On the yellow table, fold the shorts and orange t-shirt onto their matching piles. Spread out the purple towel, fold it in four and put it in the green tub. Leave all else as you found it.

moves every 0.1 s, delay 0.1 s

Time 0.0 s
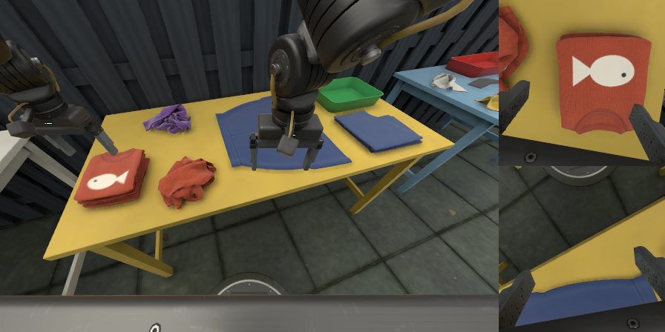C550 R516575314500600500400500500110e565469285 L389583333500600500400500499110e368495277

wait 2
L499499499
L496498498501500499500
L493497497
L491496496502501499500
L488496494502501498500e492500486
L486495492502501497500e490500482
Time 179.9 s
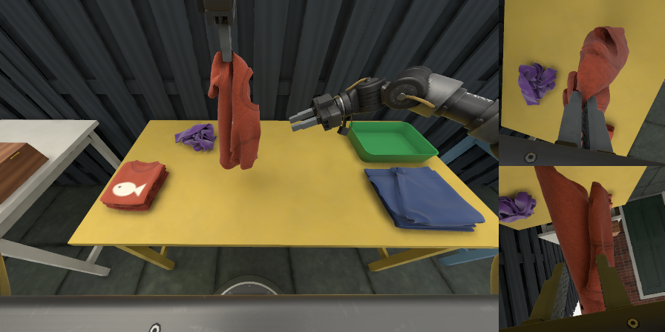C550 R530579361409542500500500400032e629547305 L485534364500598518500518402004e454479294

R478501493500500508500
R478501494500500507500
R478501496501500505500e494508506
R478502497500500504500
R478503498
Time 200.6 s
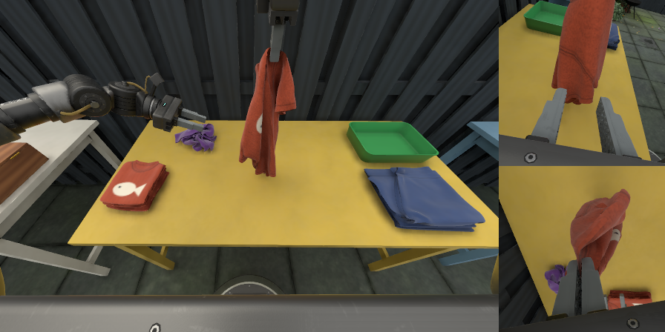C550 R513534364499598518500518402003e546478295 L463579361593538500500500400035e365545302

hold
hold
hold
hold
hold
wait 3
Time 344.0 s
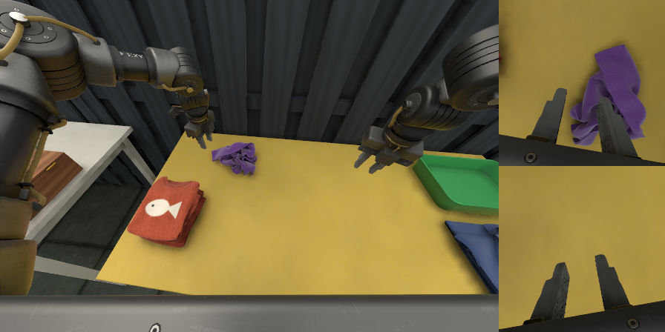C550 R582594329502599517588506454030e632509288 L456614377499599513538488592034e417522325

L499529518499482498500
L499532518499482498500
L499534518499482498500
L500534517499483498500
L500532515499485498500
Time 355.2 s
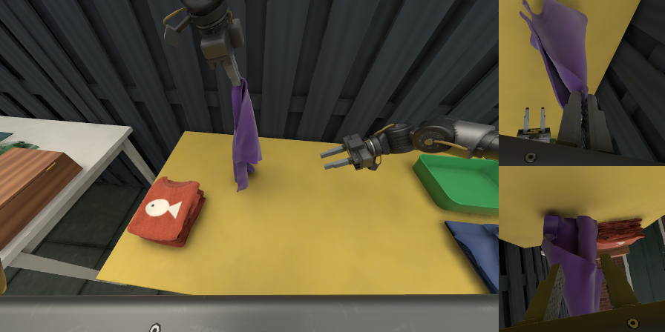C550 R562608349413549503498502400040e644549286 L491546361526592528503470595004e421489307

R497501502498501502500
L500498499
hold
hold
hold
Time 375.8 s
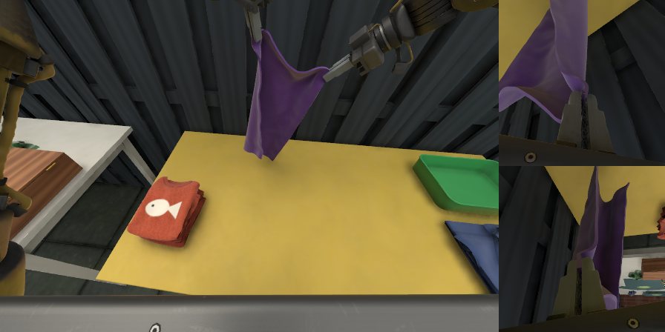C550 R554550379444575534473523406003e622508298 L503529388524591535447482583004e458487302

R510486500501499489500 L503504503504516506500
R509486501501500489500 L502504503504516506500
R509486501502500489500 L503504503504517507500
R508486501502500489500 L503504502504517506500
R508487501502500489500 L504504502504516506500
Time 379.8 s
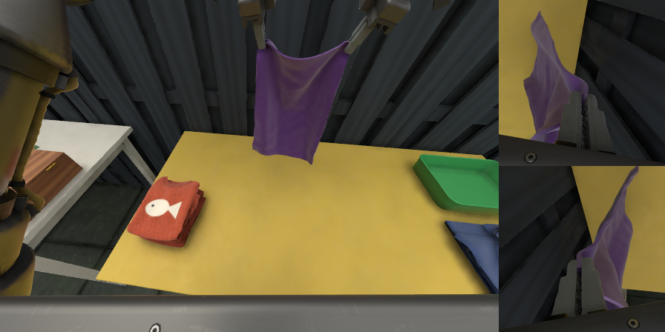C550 R563534381483590540484538409003e598484295 L507534391523591534516462591004e462491304

hold
hold
hold
hold
hold
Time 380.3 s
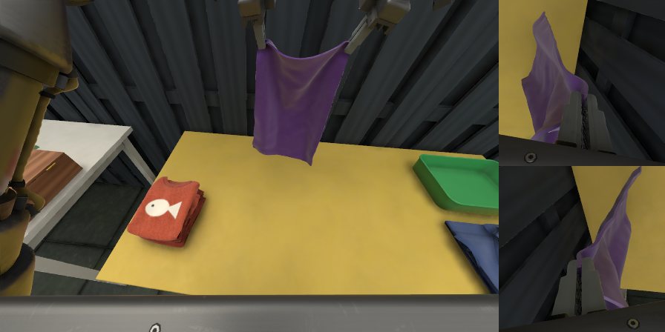C550 R563534381483590540484538409003e598484295 L507534391523591534516462591004e462491304

hold
hold
hold
hold
hold
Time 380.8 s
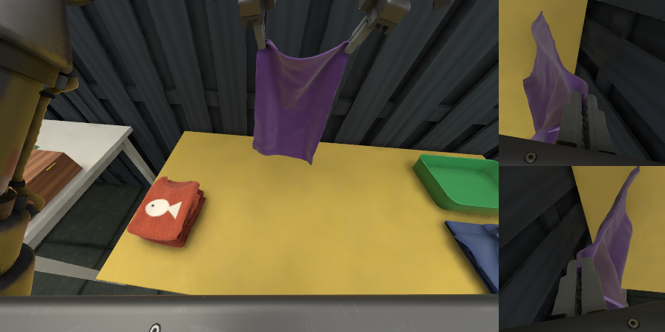C550 R563534381483590540484538409003e598484295 L507534391523591534516462591004e462491304

hold
hold
hold
hold
hold
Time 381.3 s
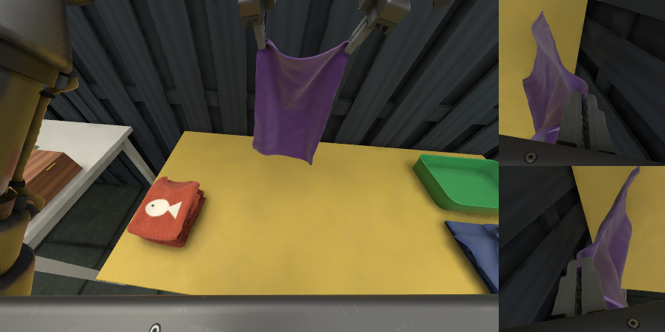C550 R563534381483590540484538409003e598484295 L507534391523591534516462591004e462491304

hold
hold
B500500497
B500500486
B500500468
R503499499 L503500499 B500500452
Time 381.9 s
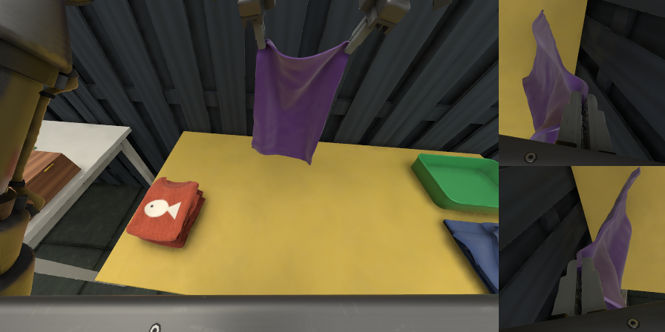C550 R563534381483590540484538409003e598484295 L507534391524591534516462591004e462491304

R506500498 L505499499500501501500 B500500441
L505499499 B500500436
B500500438
L499500499 B500500447
B500500462
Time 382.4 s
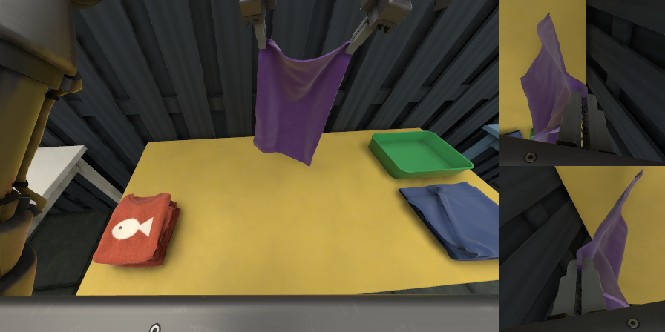C550 R564534381482590540484538409003e598484295 L508534391523591534517462591004e462491304

R496499500 L496500500 B500500479
R496499501 L496500500
L496500501
hold
L499499500500500500500
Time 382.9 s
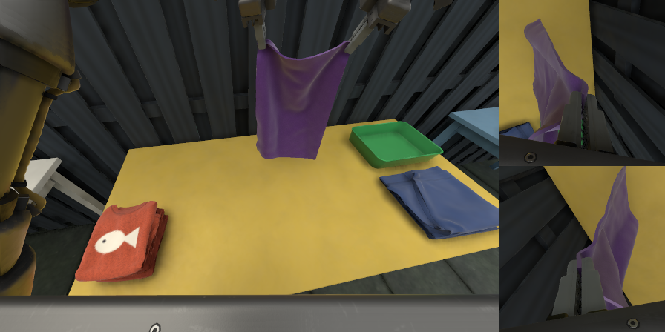C550 R563534381483590540484538409003e598484295 L508534391523591534516462591004e462491304

hold
hold
L500500499
hold
hold
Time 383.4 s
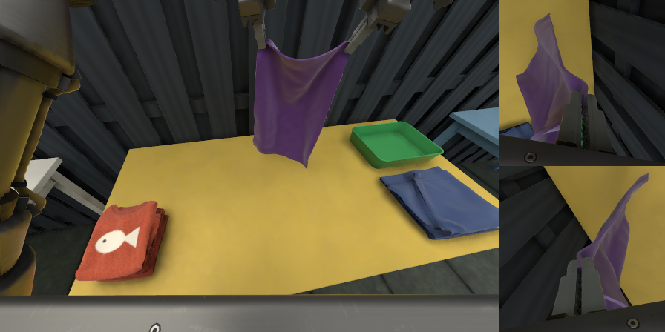C550 R564534381483590540484538409003e598484295 L507534391523591534516462591004e462491304

hold
hold
hold
hold
hold
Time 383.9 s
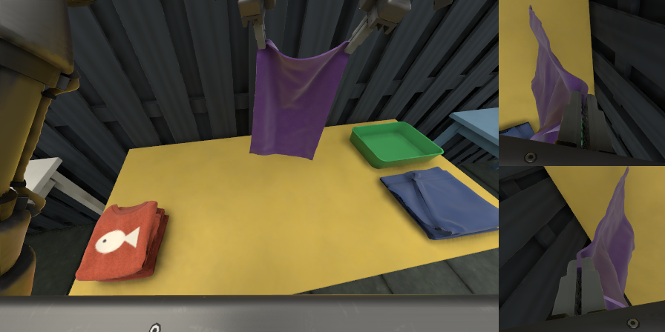C550 R564534381483590540484538409003e598484295 L507534391523591534516462591004e462491304

hold
hold
hold
hold
hold
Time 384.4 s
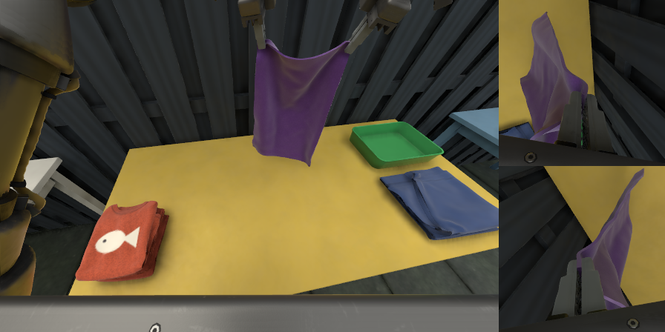C550 R564534381483590540484538409003e598484295 L507534391523591534516462591004e462491304

hold
hold
hold
hold
hold
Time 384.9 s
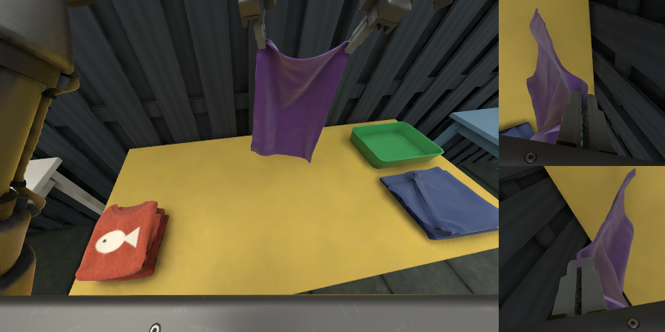C550 R564534381483590540484538409003e598484295 L507534391523591534516462591004e462491304

hold
hold
hold
hold
hold
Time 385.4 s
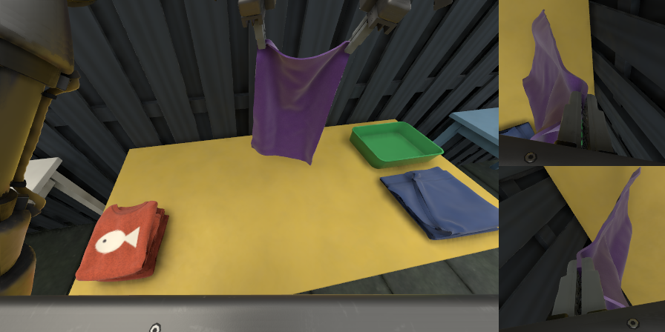C550 R564534381483590540484538409003e598484295 L507534391523591534516462591004e462491304

hold
hold
hold
hold
hold
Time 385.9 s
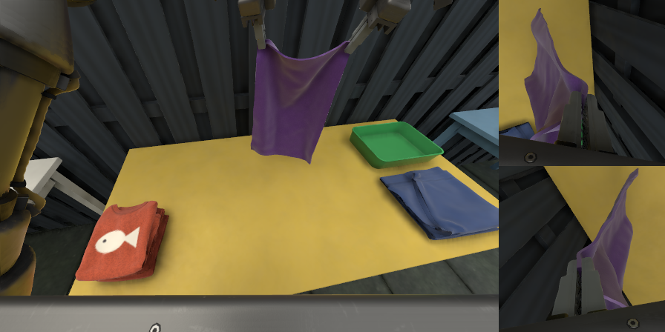C550 R564534381483590540484538409003e598484295 L507534391523591534516462591004e462491304

hold
hold
hold
hold
hold
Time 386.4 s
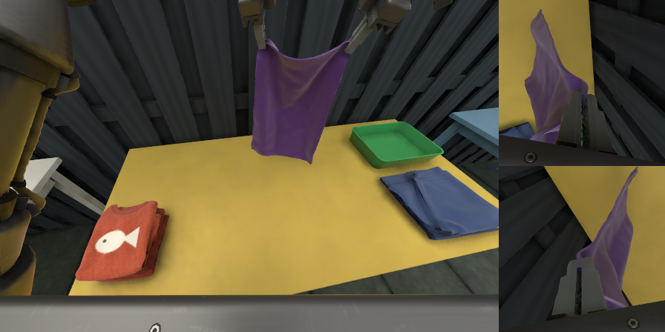C550 R564534381483590540484538409003e598484295 L507534391523591534516462591004e462491304

hold
hold
hold
hold
hold
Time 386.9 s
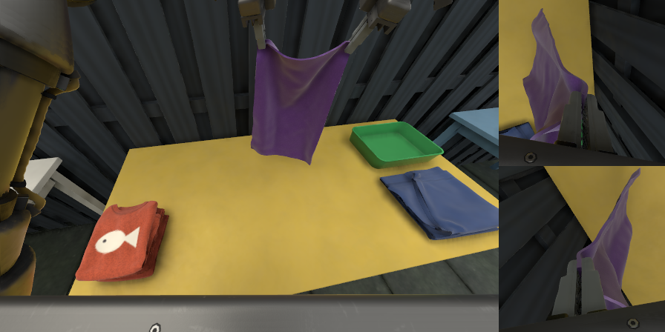C550 R564534381483590540484538409003e598484295 L507534391523591534516462591004e462491304

hold
hold
hold
hold
R501501503501501499500 L499501503
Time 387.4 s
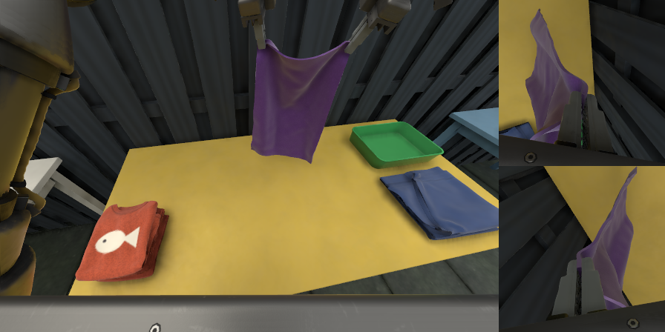C550 R564534381483590540484538409003e598484295 L507534391523591534516462591004e462491304

R503503506501501498500 L498503507501500500500
R506507510501501497500 L497507511502500499500
R507509512502502497500 L496509513503500499500
R507512511502502497500 L495511513503500499500
R505514508503502497500 L495514510503500500500
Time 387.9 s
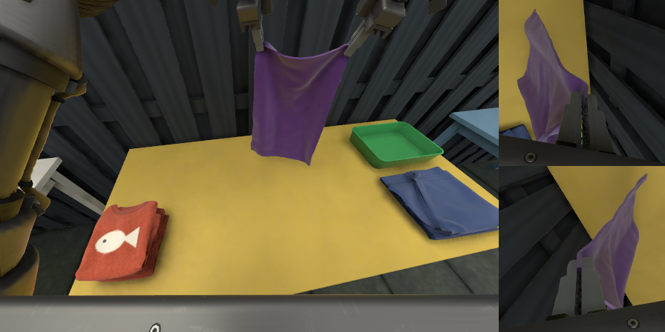C550 R566537385487590542484540410003e597485296 L506537395524590536515460590004e461493306

R503518502e512512506 L496518503e490502505
R501520495502501499500e518513503 L497520495502500500500e484498504
R500522489502500499500 L497522489e478495502
R498523484 L497523484501501500500e474494502
R497523482501500500500 L496523482501501500500
